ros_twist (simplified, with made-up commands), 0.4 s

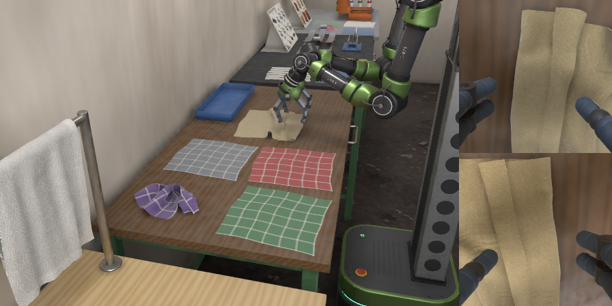R 485 -73 903, -12 0 -99, -99 1 12, 74, tips 0 -45 146, 12 46 147, -12 46 146. L 486 45 903, -12 0 -99, 99 -1 -12, 76, tips 0 47 146, 12 -44 147, -12 -47 147. Base. Camera 252 1702 1585, 26 -86 -45, -96 -28 -3

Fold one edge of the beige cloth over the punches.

right_twist: {linear: {x: -0.006, y: 0.011, z: -0.061}, angular: {x: 0.02, y: -0.24, z: 0.00}}
right_gripper: {position: 0.064}
right_thumb: {thumb_x: 0.000, thumb_y: 0.026, thumb_z: -0.002}
right_index: {index_x: 0.000, index_y: -0.017, index_z: 0.000}
right_middle: {middle_x: 0.000, middle_y: -0.019, middle_z: 0.000}
left_twist: {linear: {x: -0.005, y: -0.008, z: -0.063}, angular: {x: -0.01, y: -0.24, z: 0.00}}
left_gripper: {position: 0.067}
left_thumb: {thumb_x: 0.000, thumb_y: -0.011, thumb_z: 0.000}
left_index: {index_x: 0.000, index_y: 0.011, index_z: 0.000}
left_middle: {middle_x: 0.000, middle_y: 0.008, middle_z: 0.000}
cmd_vel: {linear: {x: 0.000, y: 0.000}, angular: {z: 0.000}}
